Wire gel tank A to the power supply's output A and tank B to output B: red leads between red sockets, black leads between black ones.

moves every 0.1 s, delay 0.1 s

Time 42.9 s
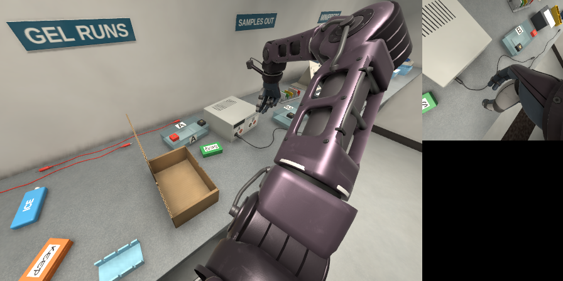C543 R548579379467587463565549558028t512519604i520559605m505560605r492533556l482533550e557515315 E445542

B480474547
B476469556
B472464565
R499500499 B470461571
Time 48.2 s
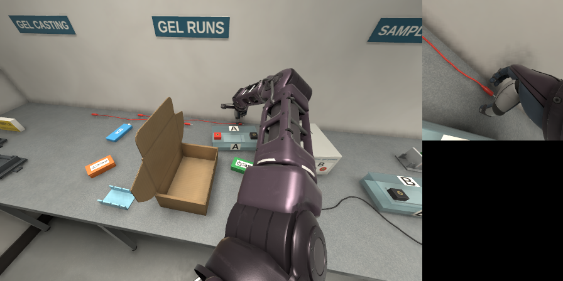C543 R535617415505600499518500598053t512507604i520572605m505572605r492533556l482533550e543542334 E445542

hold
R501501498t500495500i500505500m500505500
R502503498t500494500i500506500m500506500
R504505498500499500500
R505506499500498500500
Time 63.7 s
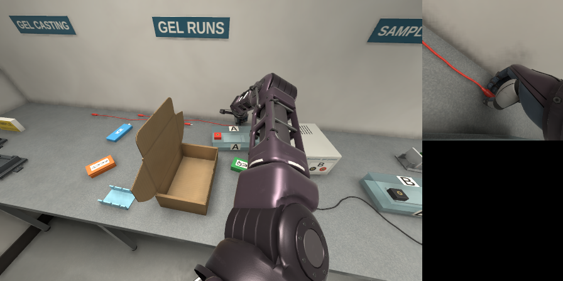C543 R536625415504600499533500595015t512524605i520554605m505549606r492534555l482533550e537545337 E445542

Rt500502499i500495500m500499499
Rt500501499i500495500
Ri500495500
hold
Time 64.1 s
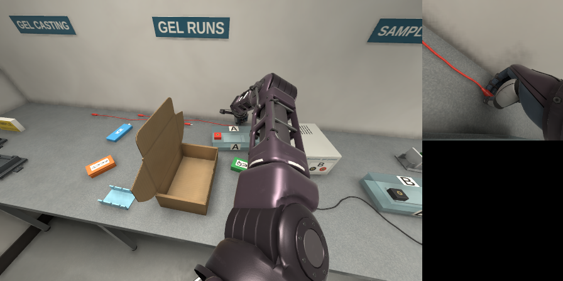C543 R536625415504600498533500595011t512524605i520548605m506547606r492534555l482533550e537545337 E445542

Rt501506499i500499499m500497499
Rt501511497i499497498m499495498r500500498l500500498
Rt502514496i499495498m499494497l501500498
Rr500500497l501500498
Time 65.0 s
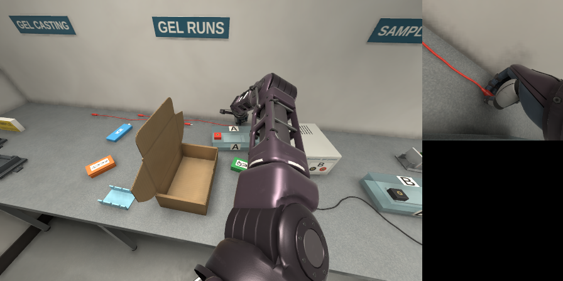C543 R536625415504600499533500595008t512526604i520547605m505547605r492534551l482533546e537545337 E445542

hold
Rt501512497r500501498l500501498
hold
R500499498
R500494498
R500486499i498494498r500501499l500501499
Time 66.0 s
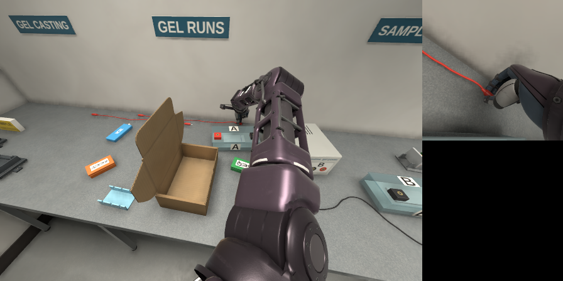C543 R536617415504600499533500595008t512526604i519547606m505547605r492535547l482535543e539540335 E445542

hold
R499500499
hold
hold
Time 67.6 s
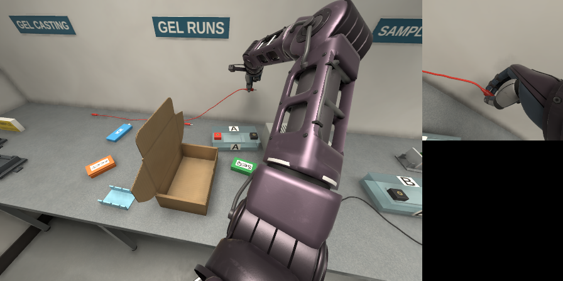C543 R543569413511598516524482596008t512526604i519547605m505547605r491536547l482535543e546514320 E445542

R525442493506497497500e518490481
R526443493506497497500e517493483
R525443493505497498500e514496486
R525443493505497498500
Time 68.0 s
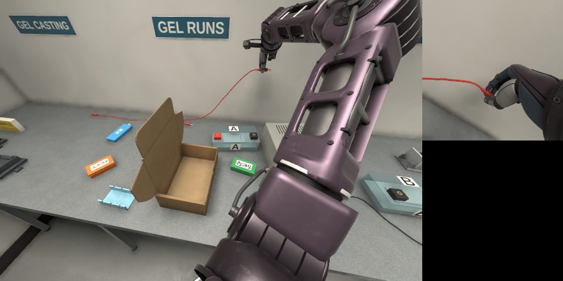C543 R553547411513596524519474595008t511526604i519547605m505547605r491536547l482535543e553509312 E445542

R524444493506497498500
R520454494505498498500
R515466496504498498500
R508481498
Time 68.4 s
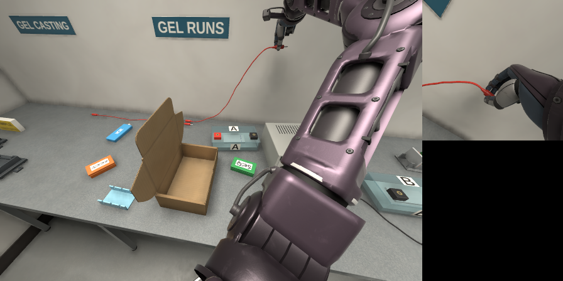C543 R561530409514594530515468594008t511526604i519547605m505547605r491536547l482535543e557509308 E445542

hold
R499498499
hold
hold
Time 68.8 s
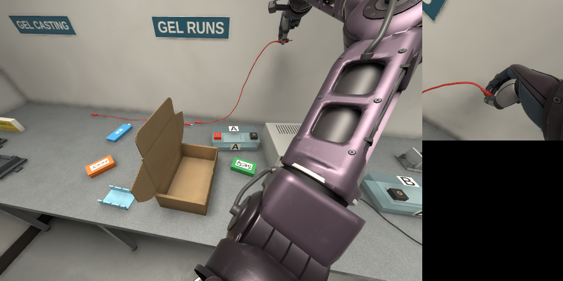C543 R563525409515594531514467593008t511526604i519547605m505547605r491536547l482535543e557509308 E445542

hold
hold
R498500500
hold
hold
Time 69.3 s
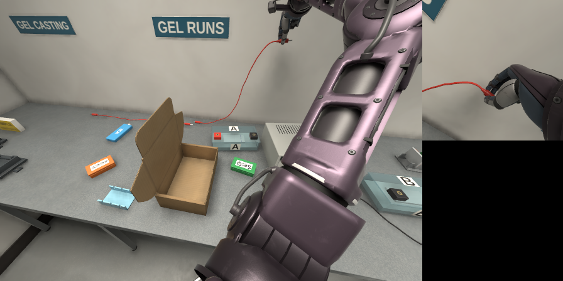C543 R563525409515594531514467593008t511526604i519547605m505547605r491536547l482535543e557509308 E445542

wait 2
B497499500
B491496500
B484492500
B478489500
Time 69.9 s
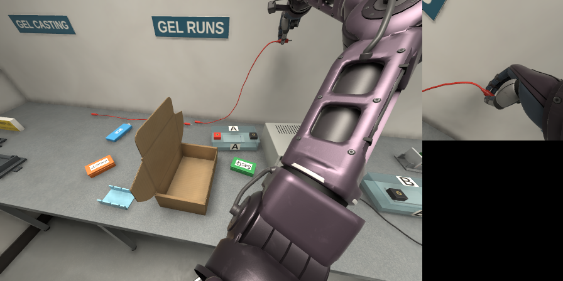C543 R563525409515594531514467593008t511526604i519547605m505547605r491536547l482535543e558509308 E445542

B471486500
B465484500
B460481500
B454479500
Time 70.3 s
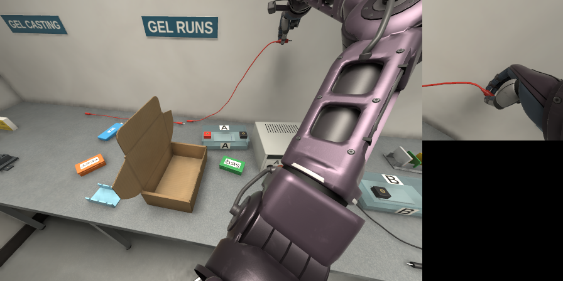C543 R563525409515594531514467593008t511526604i519547605m505547605r491536547l482535543e557509308 E445542

B449477500
B445475500
B441472500
B439471500
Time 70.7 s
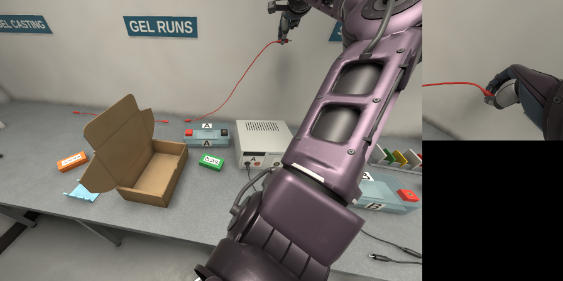C543 R563525409515594531514467593008t511526604i519547605m505547605r491536547l482535543e558509309 E445542

B435469500
B433468500
Rt502511497i499493497 B431468500
B431468500
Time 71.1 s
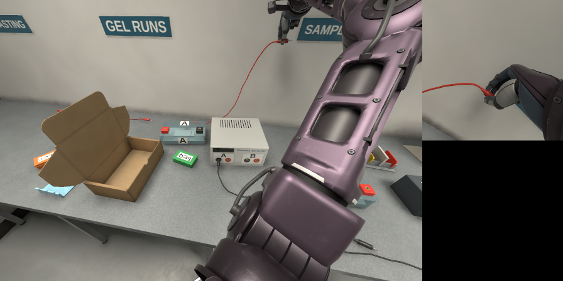C543 R563525409515594531514467593008t511526604i519547605m505547605r491536547l482535543e557509309 E445542

B430468500
B431468500
B433468500
B435469500
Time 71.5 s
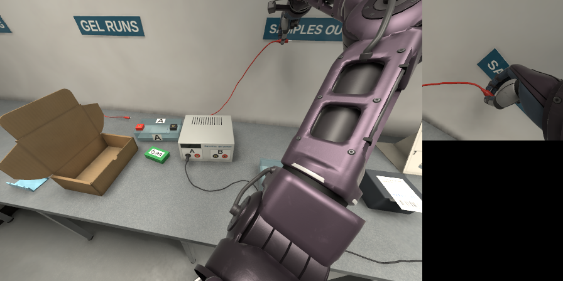C543 R563525409515594531514467593008t512526604i519547605m505547605r491536547l482535543e557509309 E445542

B437471500
B441473500
B444473500
B448475500
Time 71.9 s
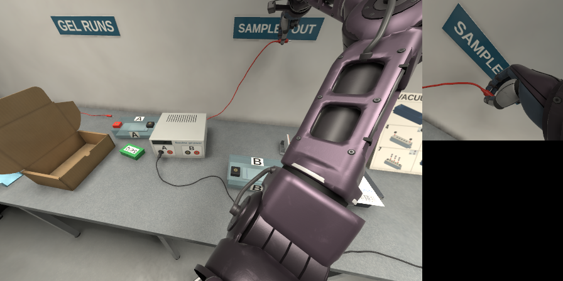C543 R563525409515594531514467593008t512526604i519547605m505547605r491536547l482535543e560509308 E445542

B453478500
B458481500
B463483500
B469486500
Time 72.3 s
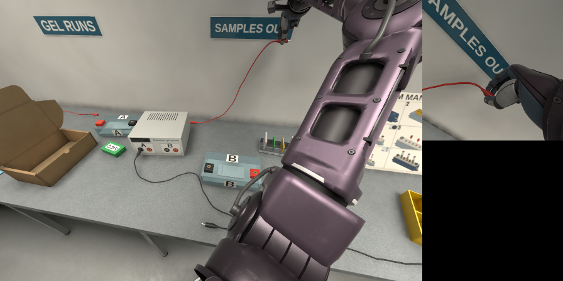C543 R563525409515594531514467593008t512526604i519547605m505547605r491536547l482535543e556509308 E445542

B476489500
B482492500
B489494500
hold
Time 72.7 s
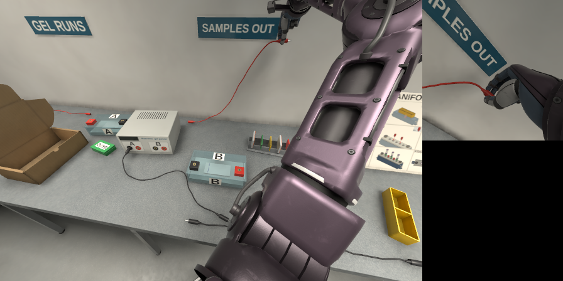C543 R563525409515594531514467593008t512526604i519547605m505547605r491536547l482535543e556509309 E445542

hold
hold
hold
hold
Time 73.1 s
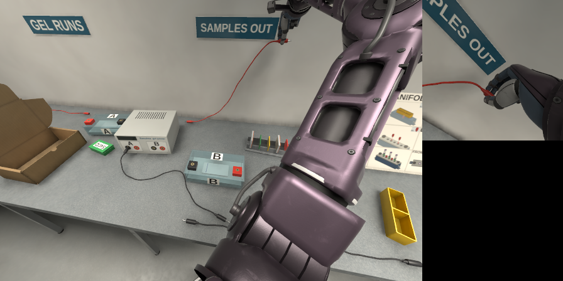C543 R563525409515594531514467593008t512526604i519547605m505547605r491536547l482535543e557509308 E445542

hold
hold
hold
E501500
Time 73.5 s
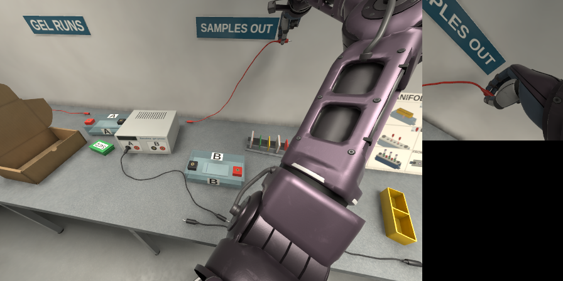C543 R563525409515594531514467593008t512526604i519547605m505547605r491536547l482535543e557509309 E445542

E509497
E518494
E521494
hold
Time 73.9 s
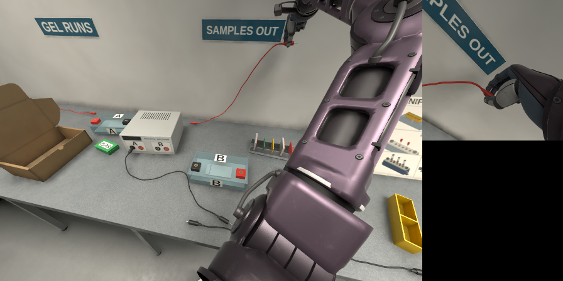C542 R570525407516594531518467593008t512526604i519547605m505547605r491536547l482535543e560509306 E448541

hold
hold
hold
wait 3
R499498498503499501500
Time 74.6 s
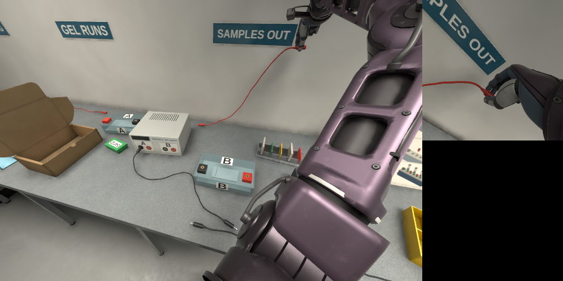C541 R577525403518594530521467592008t512526604i519547605m505547605r491536547l482535543e563509303 E450540

R499496497506499503500
R499493495511498506500
R500492494514497507500
R500491494516496508500
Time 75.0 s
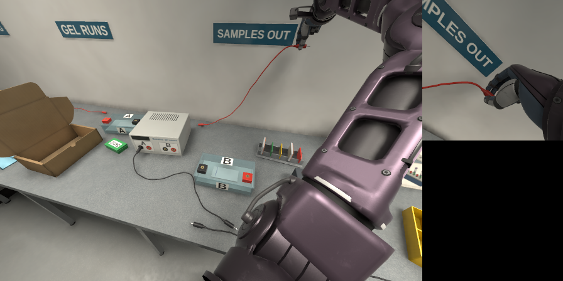C541 R577524403513591539521459589008t512526604i519547605m505547605r491536547l482535543e566509300 E450540

R499492494516496508500
R498492494516496508500
R498492494516496508500
R499492494516496508500
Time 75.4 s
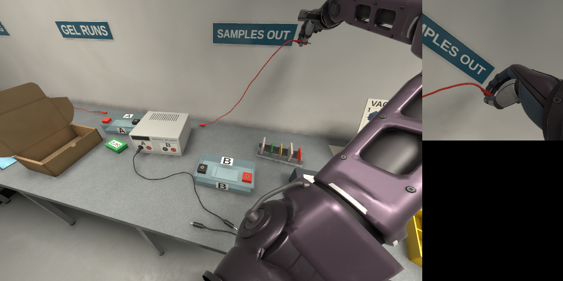C541 R577521402503583555522446581008t512526604i519547605m505547605r491536547l482535543e573511292 E450540

R499493494515497508500e514509488
R499494495512497507500e513511491
R498496497509498505500e511512495
R498497499506498503500
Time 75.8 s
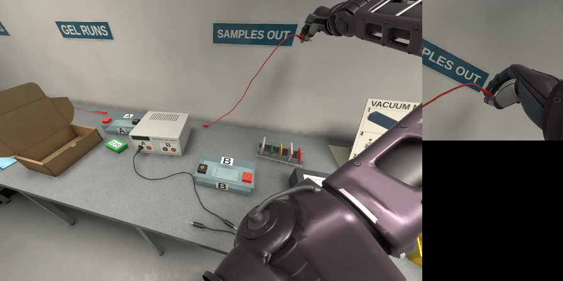C541 R577518400491570571525432569008t512526604i519547605m505547605r491536547l482535543e578513287 E450540

R497499499
hold
hold
hold
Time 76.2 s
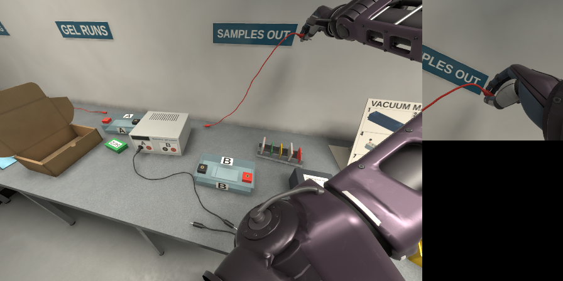C541 R577517400489567574526430567008t512526604i519547605m505547605r491536547l482535543e580515286 E450540

hold
B498506500
B495516500
B490529501
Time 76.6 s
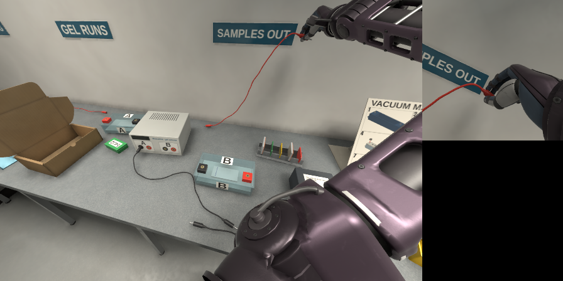C542 R577518400489567573526431567008t512526604i519547605m505547605r491536547l482535543e580515286 E450540

B486540501
B483550501
B481557501
B479562501
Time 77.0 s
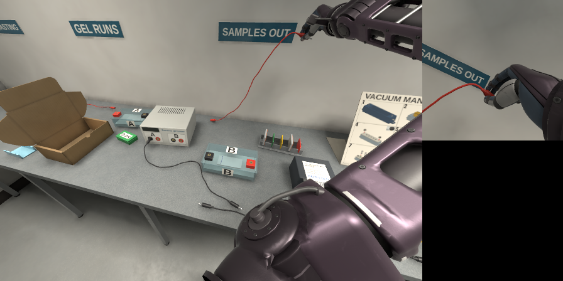C541 R576517400489567574525430567008t512526604i519547605m505547605r491536547l482535543e581515288 E450540

Ri500495498 B479564501
B479563501
B480559501
B482552501
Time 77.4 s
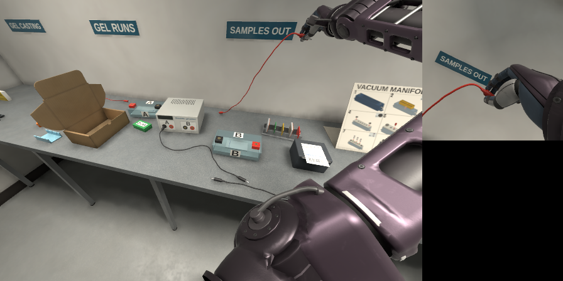C541 R577517400489567574525430567008t512526604i520547605m505547605r491536547l482535543e581515289 E450540

B485543501
B489532501
B493521501
hold
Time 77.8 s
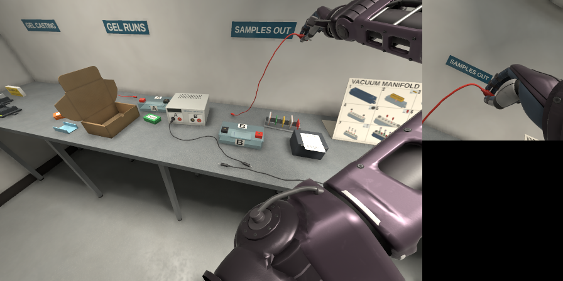C541 R577517401489567574525430567008t512526604i520547605m505547605r491536547l482535543e581516289 E450540

hold
hold
hold
hold
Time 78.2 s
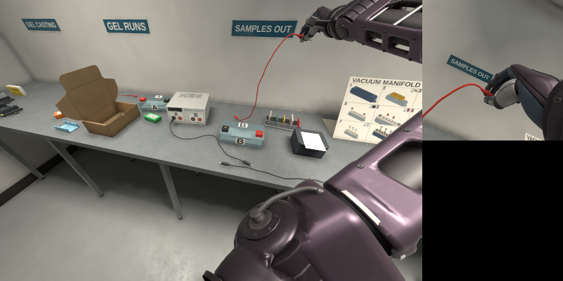C541 R577518401489567573526431567008t512526604i520547605m505547605r491536547l482535543e580516286 E450540

hold
hold
hold
hold
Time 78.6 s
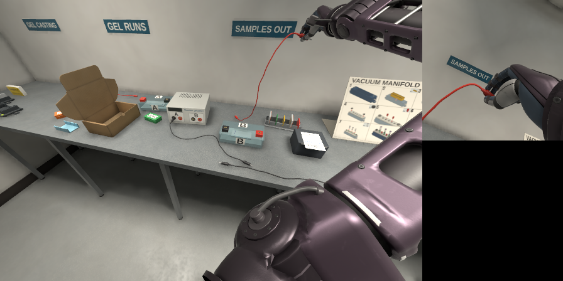C541 R577517400489567574525430567008t512526604i520547605m505547605r491536547l482535543e580515286 E450540

hold
hold
hold
hold
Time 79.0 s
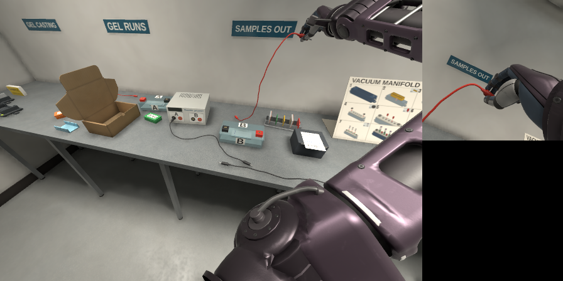C541 R577517400489567574525430567008t512526604i520547605m505547605r491536547l482535543e580515286 E450540

hold
hold
R498507497500499504500e507510500
R498515494499498508500e514520498
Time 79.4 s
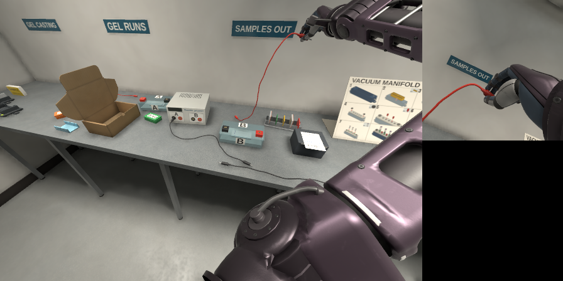C541 R577517400489567574526430567008t512526604i520547605m505547605r491536547l482535543e580515286 E450540

R497526491498497513500e519527494
R497533490498496516500e518527493
R494538491498495519500
R492540494498495520500
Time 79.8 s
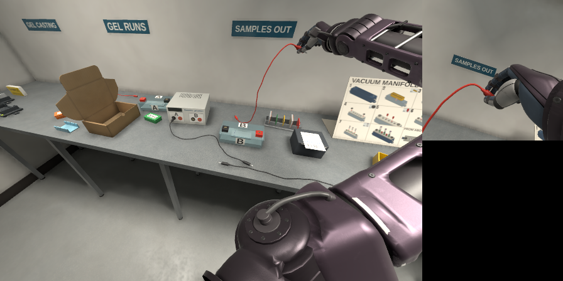C541 R576527397474565572534437569008t512526604i520547605m505547605r491536547l482535543e586524284 E450540

R491541498497496520500
R490542500497496519500
R490542500497495519500t502512496i498494497
R490542500497495520500
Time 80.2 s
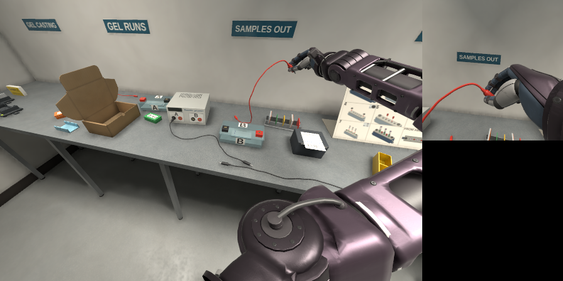C541 R573542396454558568545449573008t512526604i520547605m505547605r491536547l482535543e591535283 E450540

R490541500497495520500
R489541500497496519500e501511506
R489542501497496519500e496498510
R489543500497495519500
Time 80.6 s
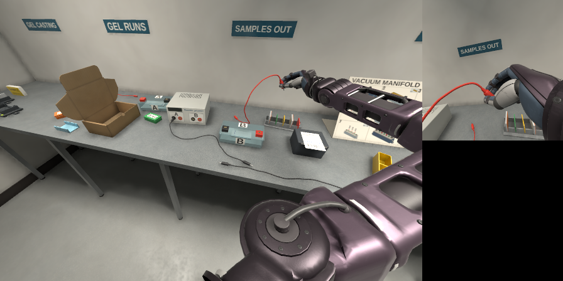C541 R569557396437546563552464578008t512526604i519547605m505547605r491536547l482535543e592542284 E450540

R491543500497496519500
R489543500497495519500
R489542501497496520500
R489542501497496520500
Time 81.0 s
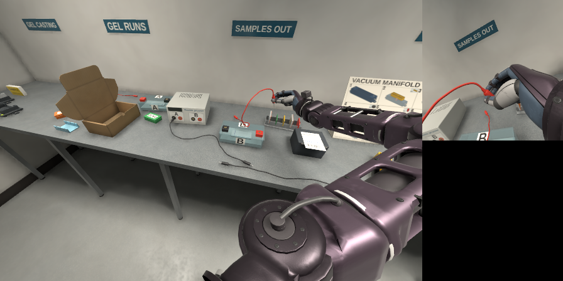C541 R565573397423530557554481582008t512526604i519547605m505547605r491536547l482535543e591543289 E450540

R489542500498496519500
R489540500498495518500
R491534500498496516500
R493526501498497512500
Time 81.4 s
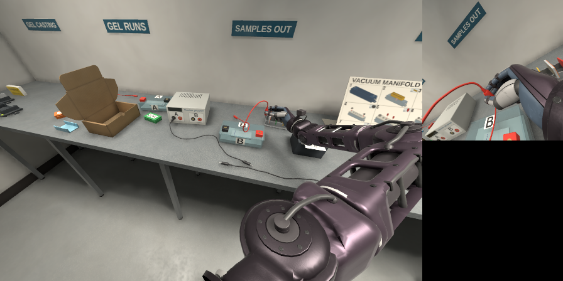C541 R562586397416513553552494585008t512526604i519547605m505547605r491536547l482535543e589550297 E450540

R495514500
R497505499499499502500
R498500499
R499499500500500500500
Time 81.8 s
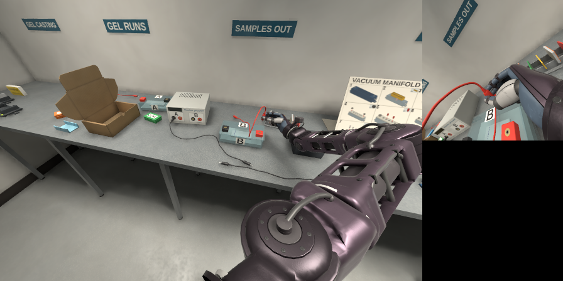C541 R561593397414504550550502587008t512526604i519547604m505547605r491536547l482535543e587554301 E450540

hold
hold
hold
R494501488500500498500
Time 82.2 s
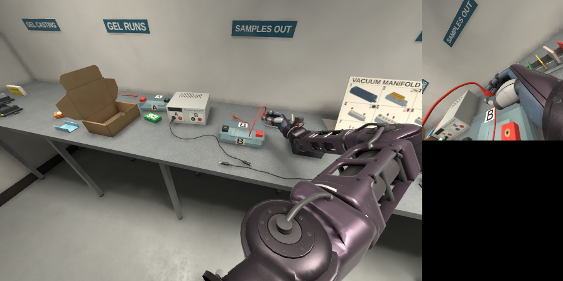C541 R561593397414504550550502586008t512526604i519547604m505547605r491536547l482535543e586554301 E450540

R490503478500500497500
R489505473500500496500
R491507477500500497500
R493510485i499495499
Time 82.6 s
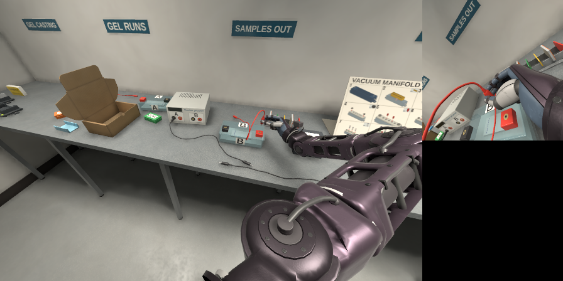C541 R558595390414507550550500586008t512526604i519547604m505547605r491536547l482535543e589553296 E450540

R496511493500500499500
R498508499
hold
hold
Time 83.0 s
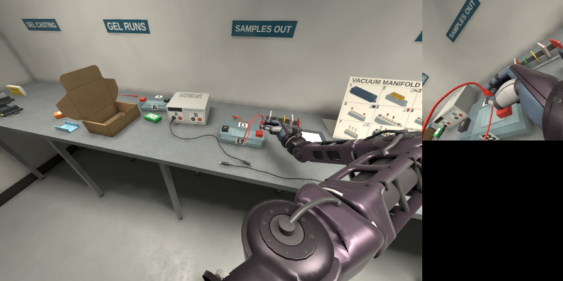C541 R557598387414508550551499586008t512526604i519547605m505547605r491536547l482535543e590554295 E450540

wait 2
R498501500
R498503500
R498505500
R498505500
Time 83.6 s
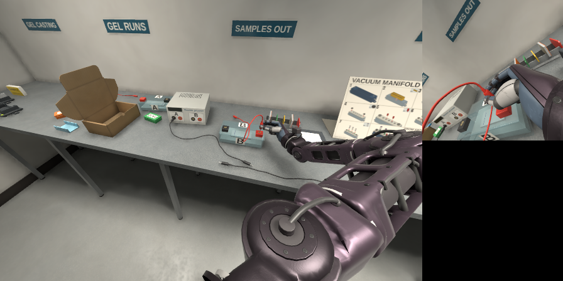C541 R557599387414508550550499586008t512526604i519547605m505547605r491536547l482535543e589554296 E450540

R498506500
R499506500
hold
hold
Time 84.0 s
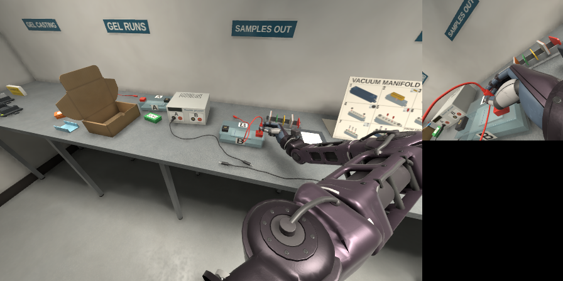C541 R557601387414508550550499586008t512526604i519547605m505547605r491536547l482535543e589555297 E450540

Rt501511497i499493497
hold
hold
R498503499t501519493i498491496m499491495r500500501
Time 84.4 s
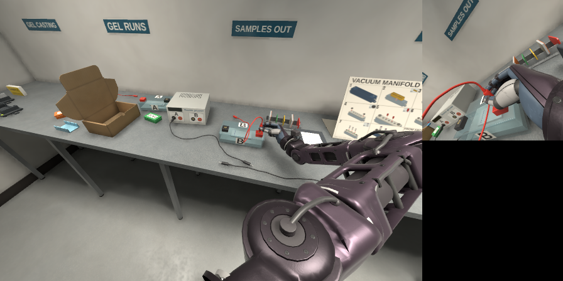C541 R557601388414508550550499586008t513526604i519547605m505547605r491536547l482535543e589555297 E450540

R498505499t503528488i498486494m499487493
R498507499i498486494
R499507499m500486493
Rt502528487r500500499
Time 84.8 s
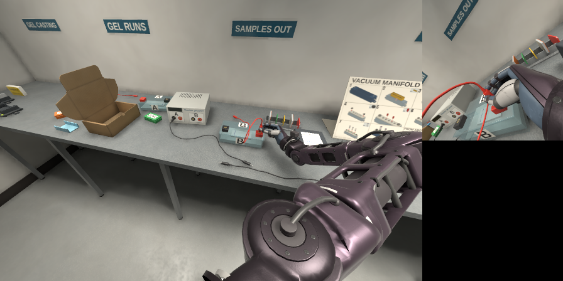C541 R557603387414508550550499586007t513527604i522546605m504546605r491536548l482535543e589556298 E450540

R499504500
hold
R498503500
Rt501527488i494485493m503486492
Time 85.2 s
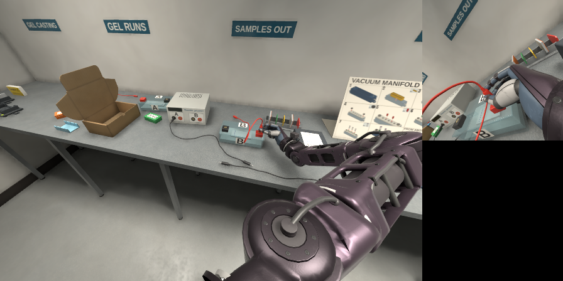C541 R557603388414507551551499586007t514527604i522546605m502546605r491536547l482535543e588556299 E450540

hold
hold
Rt500526488m503485491
hold
